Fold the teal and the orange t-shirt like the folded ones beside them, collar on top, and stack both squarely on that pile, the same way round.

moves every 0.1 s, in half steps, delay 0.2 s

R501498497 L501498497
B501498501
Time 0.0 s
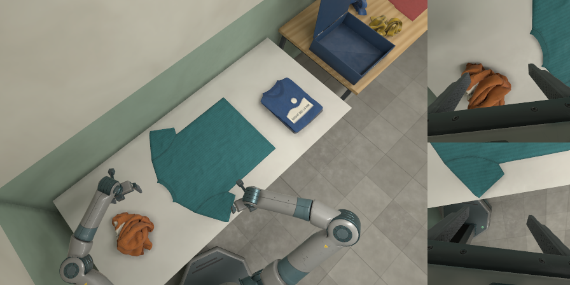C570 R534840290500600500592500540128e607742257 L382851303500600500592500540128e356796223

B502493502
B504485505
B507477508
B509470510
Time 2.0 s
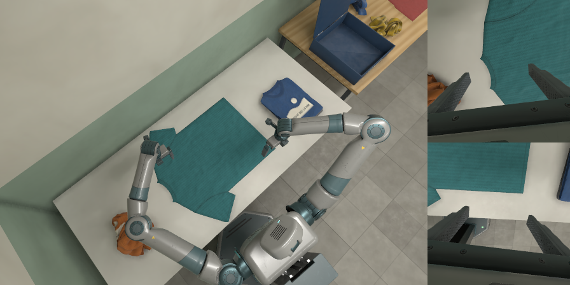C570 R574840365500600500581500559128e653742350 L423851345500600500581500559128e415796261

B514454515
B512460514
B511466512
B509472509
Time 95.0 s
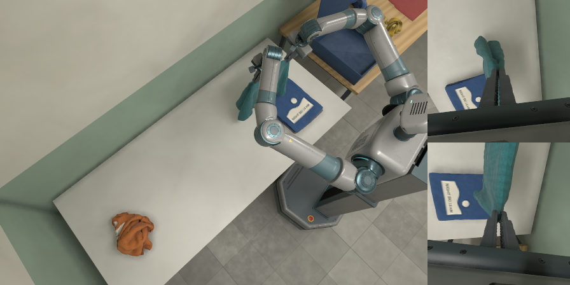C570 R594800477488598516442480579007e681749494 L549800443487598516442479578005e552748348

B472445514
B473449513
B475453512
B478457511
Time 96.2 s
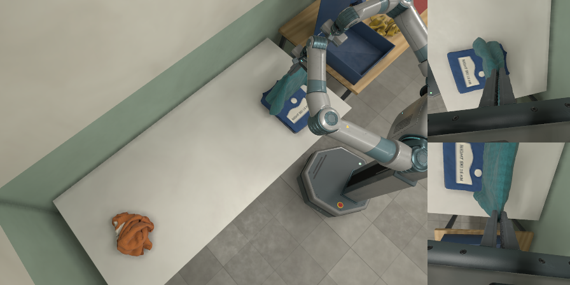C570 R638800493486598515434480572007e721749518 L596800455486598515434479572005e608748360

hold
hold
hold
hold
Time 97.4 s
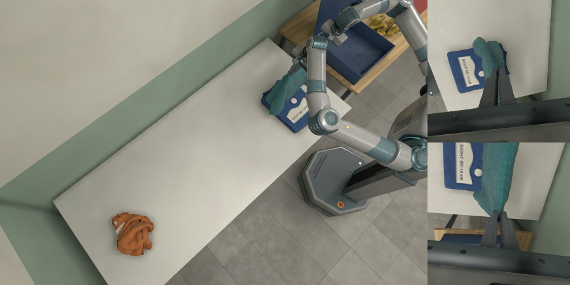C570 R637800493486598515434480572007e722749519 L596800455486598515434479572005e609748361

hold
hold
hold
hold
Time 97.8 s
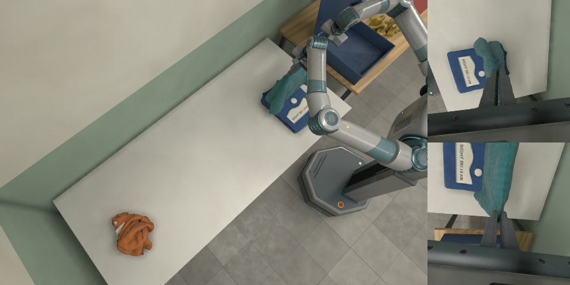C570 R637800493486598515434480572007e722749519 L596800455486598515434479572005e609748361

hold
hold
hold
hold
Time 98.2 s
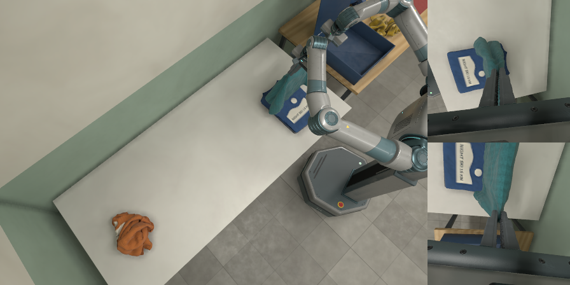C570 R637800493486598515434480572007e722749519 L596800455486598515434479572005e609748361

hold
hold
R500498500 L500498500
R498498501 L498498501
R494498506501500502500 L494498506501500502500
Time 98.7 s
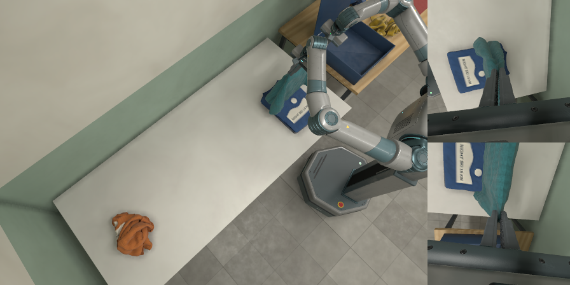C570 R637800493486598515434480572007e722749519 L596800455486598515434479572005e609748361

R490498510 L490498510
R484498516504500503500 L484498516504500503500
R479498521504500503500 L479498521504500503500
R473498526505500504500 L472498524505500504500
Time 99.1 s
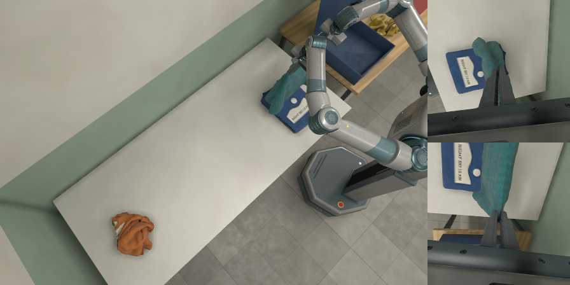C570 R636800494486598515434479572007e722749519 L595800456485598515434479572005e609748362

R471498530506500506500 L468498529506500506500
R466498533507500505500 L465500535506500506500
R463498536507500505500 L464500538507500505500
R463500536507500505500 L464500538507500505500
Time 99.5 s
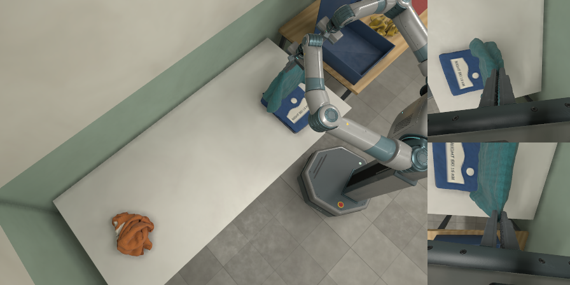C570 R631800499484597518435476572007e720750518 L590800461483597518435476572005e610749365

R464500538508500507500 L461500537508500507500
R464500538508500507500 L464498538507500508500
R465500540508500507500 L464500538507500508500
R463504541507500508500e481506490 L463502541507500508500
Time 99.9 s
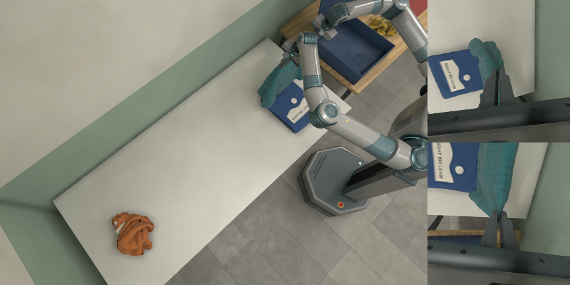C570 R626800504482596521435472571007e718751517 L585800467481596521435472571005e611751370

R461508545507500508500e480508488 L460508543508500507500e519512547
R460512547508500507500 L459512546508500507500
R459516546508500507500 L458516544508500507500
R463520541508500507500 L463520541508500507500
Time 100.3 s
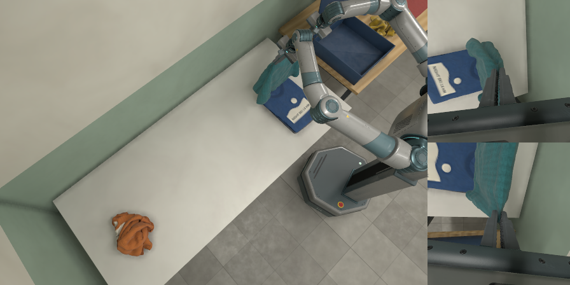C570 R618801512478594525437467570007e716751516 L577801475478594524437467570005e614752376

R468522534508500507500 L467522535509500509500
R480524522508500507500 L479524523509500509500
R491528509508500507500 L490530510507500508500
R504536495507500508500 L502536495507500508500
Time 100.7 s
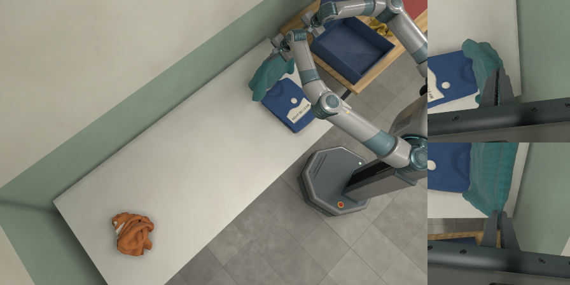C570 R612805519475592528438462569007e713754514 L571805482475593528438462569005e617755382

R512542484507500508500 L512542484508500507500
R520546478507500508500 L519546476507500505500e469528453
R523546471507500505500 L526548472507500505500e470526450
R526544469507500505500 L528544468506500503500e473524455
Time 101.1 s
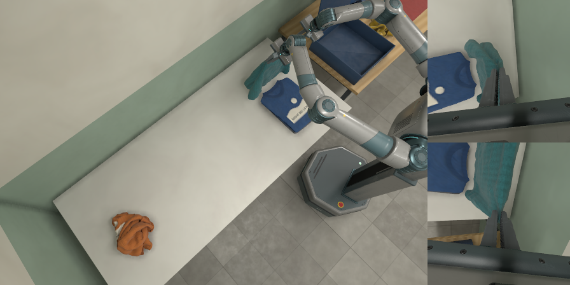C570 R612811519471590532440457567007e714757516 L571811482470590532440457567005e614759379

R528542468505500504500 L530542467e478522455
R528538468505500504500e512516509 L529538466504500503500
R529536466 L531538465504500503500
R532536462504500503500 L533536464505500504500
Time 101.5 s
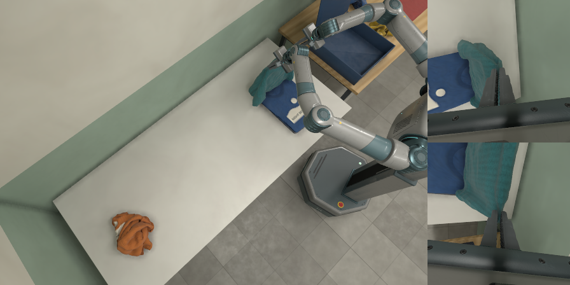C570 R616819515468588535441453565007e718761519 L575819477468588535441453566005e609762370

R533534461505500504500 L533534461505500504500
R535532460 L535532460505500504500
R534528463504500503500 L535528460504500503500
R533522464504500503500 L532524462504500503500
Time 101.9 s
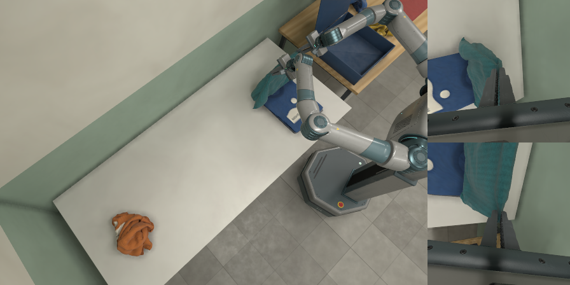C570 R621825509466586537442450564007e720763521 L580825472466587537442450564005e606765362

R530520467504500503500 L529520466e491508471
R526514472 L525516470503500501500
R521510477 L521510477503500501500
R515506482 L515506482
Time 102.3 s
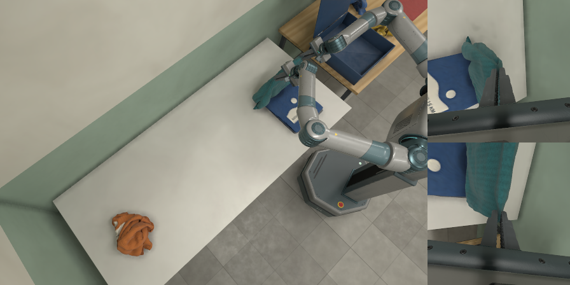C570 R626829504465585539443448563007e722766522 L585829466465585538443448563005e604767356

R511504487 L511504487
hold
hold
hold
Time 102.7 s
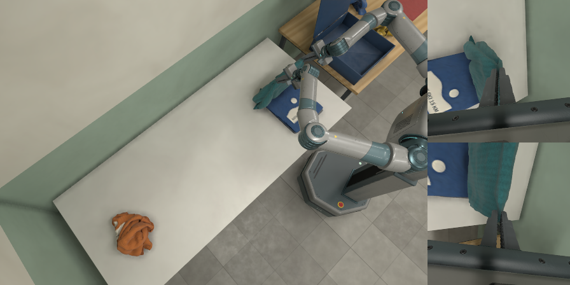C570 R628831501465585539443447563007e722767522 L587831464465585539443447563005e603768352

hold
R502498499501500502500
hold
L502496499
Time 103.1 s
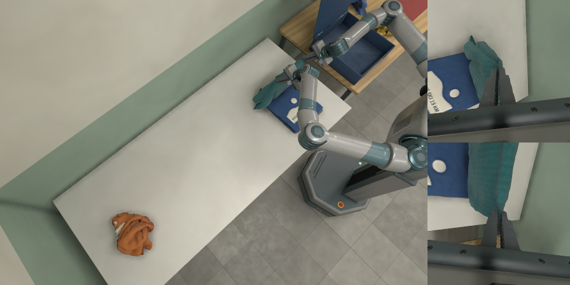C570 R628831501465585539443448563007e722767522 L587831463465585539443447563005e603768352

hold
R503496496
L502498499
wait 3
R502498499
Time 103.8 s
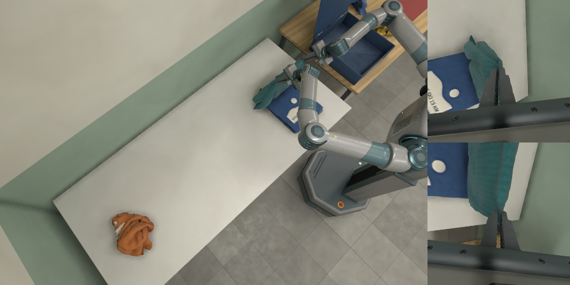C570 R629831501464585539443447563007e722767522 L587831464465585539443447563005e603768352

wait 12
R503498496 L504498498501500502500
R504500495 L504500495
R507504492 L507504492
R510508490503500501500 L509508488
R513512486 L513512486503500501500
